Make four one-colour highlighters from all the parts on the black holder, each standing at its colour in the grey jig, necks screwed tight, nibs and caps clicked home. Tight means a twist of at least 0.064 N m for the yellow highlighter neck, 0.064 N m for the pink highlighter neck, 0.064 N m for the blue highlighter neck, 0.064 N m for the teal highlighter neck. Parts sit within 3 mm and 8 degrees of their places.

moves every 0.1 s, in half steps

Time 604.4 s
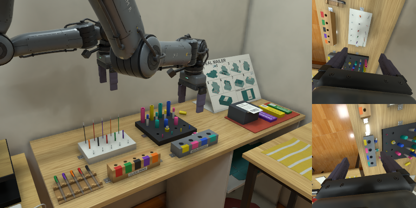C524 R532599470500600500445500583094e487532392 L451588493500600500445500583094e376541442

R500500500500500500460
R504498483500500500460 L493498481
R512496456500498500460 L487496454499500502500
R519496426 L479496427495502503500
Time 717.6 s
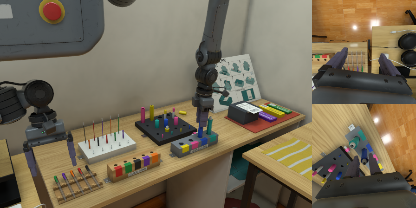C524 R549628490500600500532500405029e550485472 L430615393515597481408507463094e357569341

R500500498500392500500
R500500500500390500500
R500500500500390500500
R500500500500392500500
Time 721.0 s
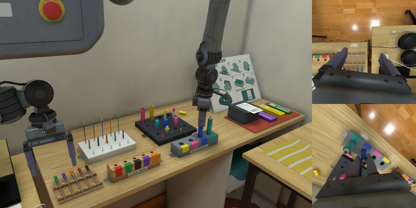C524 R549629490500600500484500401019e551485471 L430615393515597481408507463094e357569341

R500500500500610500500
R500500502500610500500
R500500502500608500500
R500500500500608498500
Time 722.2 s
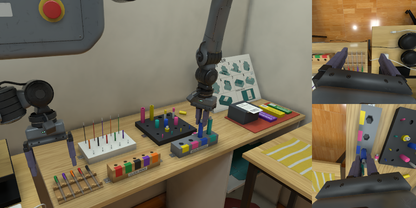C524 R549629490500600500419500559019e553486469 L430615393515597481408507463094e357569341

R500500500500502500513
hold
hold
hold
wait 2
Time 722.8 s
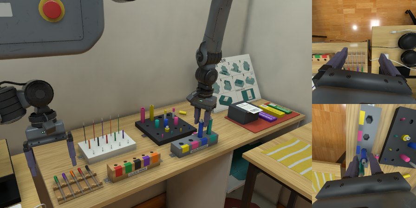C524 R549629490500600500420500559032e553486469 L430615393515597481408507463094e357569341

R500474500500500500494
R499450502500494500500
R494452518500466500500e488456509
R482470535500434500500
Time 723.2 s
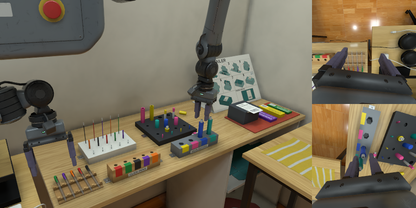C524 R548621492500600500413500550032e551479469 L430615393515597481408507463094e357569341

R470492556498414500500
R465508576500406500500
R460518583500404500500
R458520584500404500500
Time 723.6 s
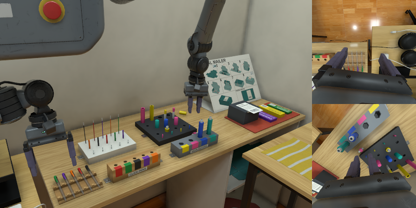C524 R541621507500600500401500483026e551486471 L430615393515597481408507463094e357569341

R457520586500402500500
R459520586500402500500
R458520584500404500500
R458520584500404500500
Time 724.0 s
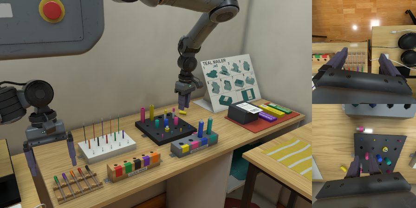C524 R531626526499600500438499421026e550511470 L430615393515597481408507463094e357569341

R460520581500406500500
R462518575502414500500
R474516555501432498500
R485514532501454498500
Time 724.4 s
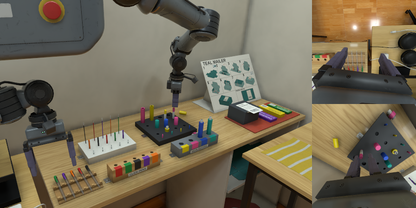C524 R524629540499600500491500400026e539526479 L430615394515597481408507463094e357569341

R495510514500476500500
hold
R500500502
hold
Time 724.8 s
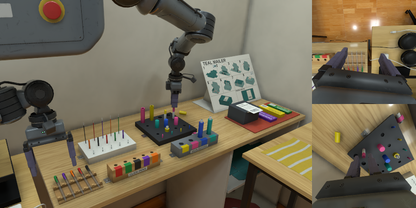C524 R523631543500600499507499400026e537528480 L430615393515597481408507463094e357569341

R500502500
R500516500502502500500
R500530500
R500524500
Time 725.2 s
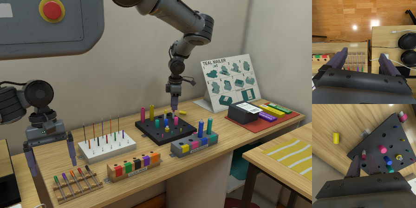C524 R523635543500600500506500400026e536529480 L430615393515597481408507463094e357569341

R500512502
R502504501501500498500
hold
R500500498500500500500
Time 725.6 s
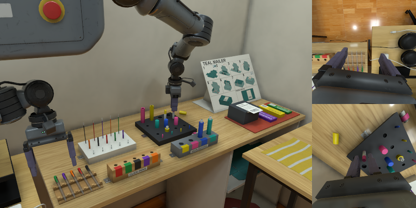C524 R523636543500600501506501400026e535530480 L430615393515597481408507463094e357569341

R500500500500500500483
hold
hold
hold
hold
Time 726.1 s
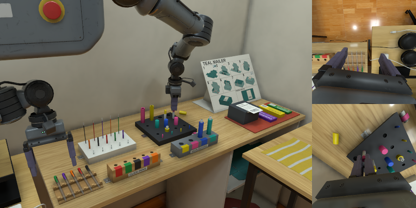C524 R523636543501600501506501400011e535530480 L430615393515597481408507463094e357569341

R500498500500500500497
hold
R500500500
hold
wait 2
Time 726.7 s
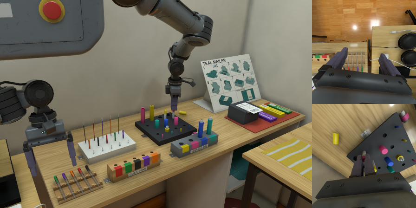C524 R523636543501600501506501400011e535530480 L430615393515597481408507463094e357569341

R500478500
R500454500500496500500
R498432500500480500500
R489418496498460500500
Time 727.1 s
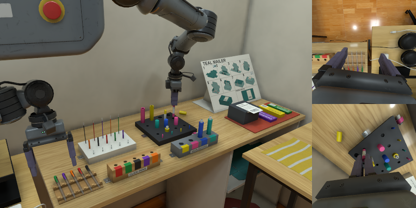C524 R522627543501600501513501401011e539525479 L430615393515597481408507463094e357569341

R467414489498442500500
R441422483500432500500
R418448474500434500500
R402474470498440500500
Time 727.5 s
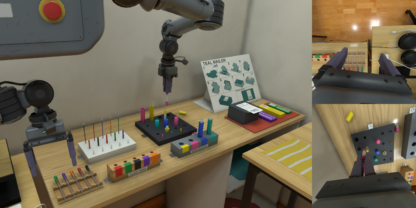C524 R511611540501600501557500418011e543516479 L430615393515597481408507463094e357569341

R396490467498444500500
R396494467499446502500e478512522
R411500472500452500500e476502528
R434504481500462500500e477500526
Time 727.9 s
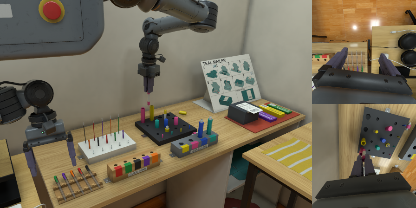C524 R489609533501600501585500447011e538519484 L430615393515597481408507463094e357569341

R462510488498478500500e485500516
R486512495e494498508
R500508500
hold
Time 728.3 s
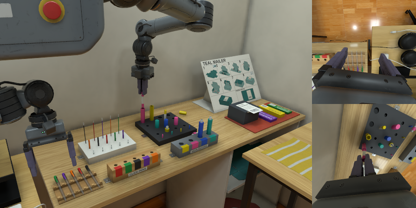C524 R484611531500600500590500456011e536519486 L430615393515597481408507463094e357569341

hold
hold
R502502500500500502500
R500504500
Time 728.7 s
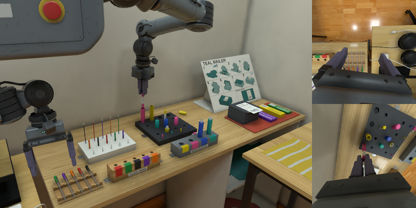C524 R484611531500600500590500456011e536519486 L430615393515597481408507463094e357569341

R500508500
R500512500502500500500
R500510500
hold
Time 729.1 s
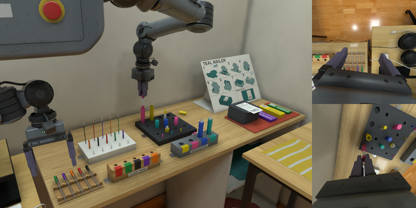C524 R484613531500600501590501456011e536519486 L430615393515597481408507463094e357569341

hold
hold
R500514500
R500530500498500500500
R500542498
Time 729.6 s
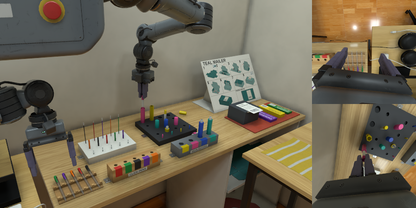C524 R484617531500600500590501456011e535521486 L430615393515597481408507463094e357569341

R500548500
R500548500
R500542500
R500528500
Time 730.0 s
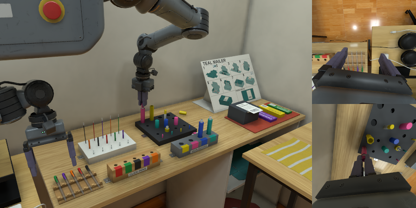C524 R484627531500600500590500456011e532526486 L430615393515597481408507463094e357569341

R500514500
R500506500
hold
hold
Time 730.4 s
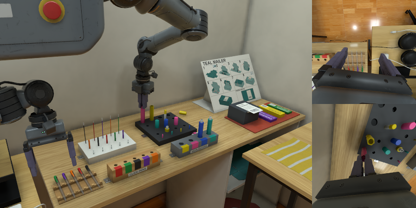C524 R484629531500600500590500456011e532526486 L430615393515597481408507463094e357569341

hold
R500498500500500500521
hold
hold
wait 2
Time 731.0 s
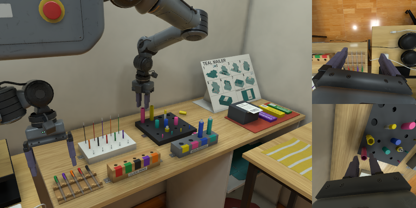C524 R484629531500600500590500456032e532526486 L430615393515597481408507463094e357569341

hold
hold
hold
hold
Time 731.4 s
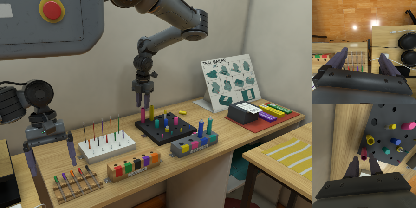C524 R484629531500600500590500456032e532526486 L430615393515597481408507463094e357569341

hold
hold
hold
hold
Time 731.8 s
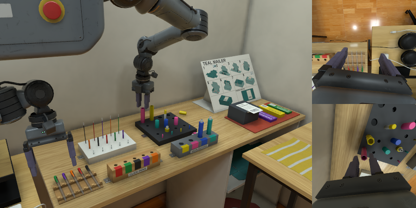C524 R484629531500600500590500456032e532526486 L430615393515597481408507463094e357569341

hold
hold
hold
hold
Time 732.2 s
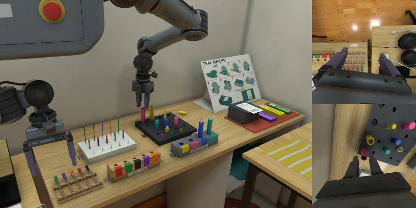C524 R484629531500600500590500456032e532526486 L430615393515597481408507463094e357569341

R500514500500500498500
R500526500
R500530500
R502528500
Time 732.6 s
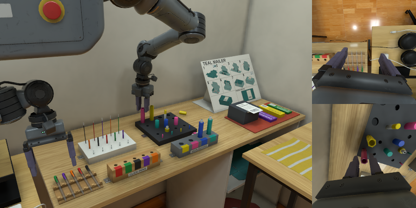C524 R484634531500600500590500456032e530529486 L430615393515597481408507463094e357569341

R502520500
R500512500
hold
hold
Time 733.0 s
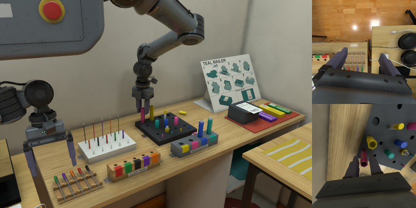C524 R484636531500600500590500456032e529530486 L430615393515597481408507463094e357569341

R500500500502502500482
hold
R500500500500500500500
hold
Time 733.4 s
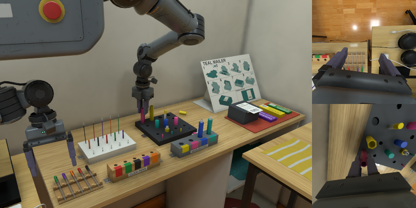C524 R484636531501600500589500455018e529530486 L430615393515597481408507463094e357569341

hold
hold
hold
R500498500500500500494
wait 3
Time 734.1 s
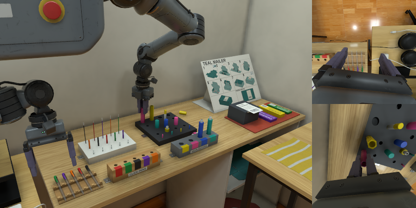C524 R484636531501600500590500455018e530530486 L430615393515597481408507463094e357569341

R500480500
R502456500500502500500
R512434491500518500500
R526426478498534500500
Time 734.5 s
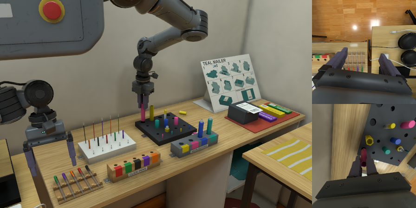C524 R485627530500600501587500450018e533526485 L430615394515597481408507463094e357569341

R550442457498544500500
R568466439500546500500
R578488428500544500500
R579502426498540500500
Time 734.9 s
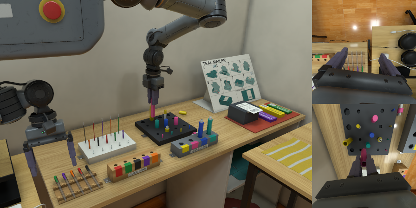C524 R499619518501600500565500424018e546511477 L430615393515597481408507463094e357569341

R581508427500538500500
R581510427500538502500
R581508427500538502500
R581508427500536500500
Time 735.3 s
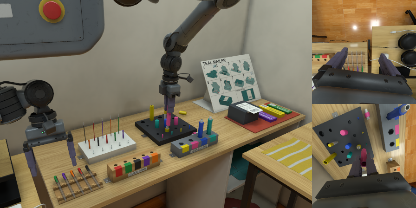C524 R514620504500600500544500410018e553494469 L430615393515597481408507463094e357569341

R581508427500536500500
R579510428500536500500
R569512436500534500500
R556514450500528500500
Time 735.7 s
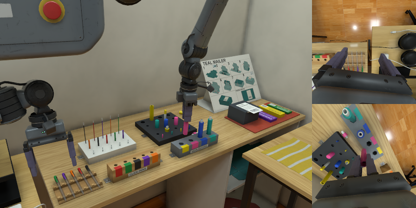C524 R534623486501600500514500401018e554483466 L430615393515597481408507463094e357569341

R532514472500516500500
R510512491500506500500
R498508500
hold
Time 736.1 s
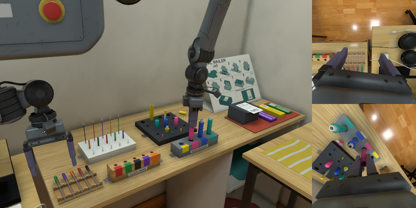C524 R538625483500600500506500400018e554484466 L430615393515597481408507463094e357569341

hold
hold
R500500500
R502502500
R502506500
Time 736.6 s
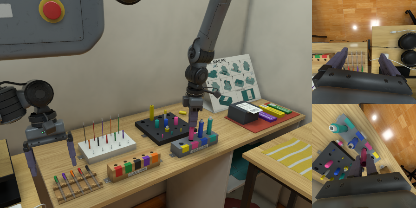C524 R538626483500600500506500400018e554484466 L430615393515597481408507463094e357569341

R501508498
R500510498
R500512500
R500512500
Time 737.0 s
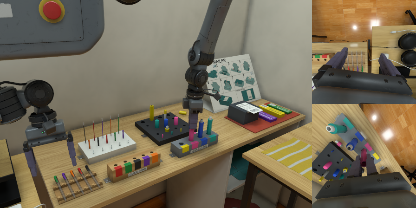C524 R538628483500600500506500400018e554486466 L430615393515597481408507463094e357569341

R500512500
R500510500
R500510500
R500512500500500498500
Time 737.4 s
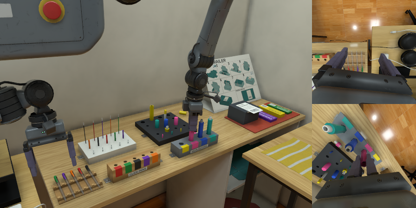C524 R538631483501600500506500400018e554488466 L430615393515597481408507463094e357569341

R500512500
R500510500
R500510500
R500512500
